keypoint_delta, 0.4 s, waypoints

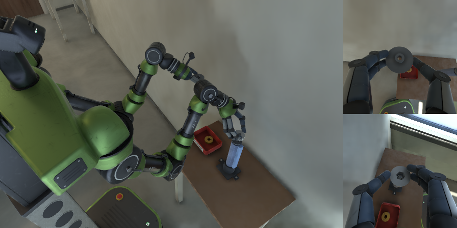R 251 779 574, 43 70 -57, -68 -16 -72, 37, tips 0 -28 146, 12 23 146, -12 29 147. L 93 689 816, 62 69 37, 52 0 -86, 47, tips 0 32 144, 12 -31 146, -12 -33 146. Camera 1797, -3 75 66, 100 4 0

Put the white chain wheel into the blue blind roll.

R496513497494498493516503512t500505499i500501500m500493498 L500500500492499512507499487t500467488i500529490m500530491
